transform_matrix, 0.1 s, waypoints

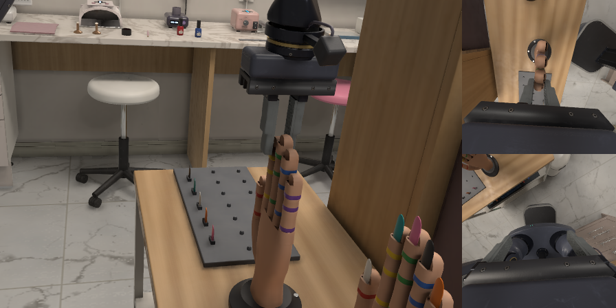R 287 -2 443, 0 0 -100, 0 -100 0, 110. L 526 289 236, -1 0 -100, -91 -41 1, 19. Camera 552 -333 493, -12 90 -41, 98 18 9
right matrix: 1.000 0.000 -0.002 0.287 0.000 -1.000 -0.001 -0.002 -0.002 0.001 -1.000 0.443; gripper: 0.110
left matrix: 0.412 -0.911 -0.006 0.526 -0.911 -0.412 -0.002 0.289 -0.001 0.006 -1.000 0.236; gripper: 0.019

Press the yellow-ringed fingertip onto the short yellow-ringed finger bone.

right matrix: 1.000 0.000 -0.001 0.287 0.000 -1.000 -0.001 -0.002 -0.001 0.001 -1.000 0.443
left matrix: 0.414 -0.910 0.004 0.526 -0.910 -0.414 -0.009 0.290 0.010 0.000 -1.000 0.236; gripper: 0.023
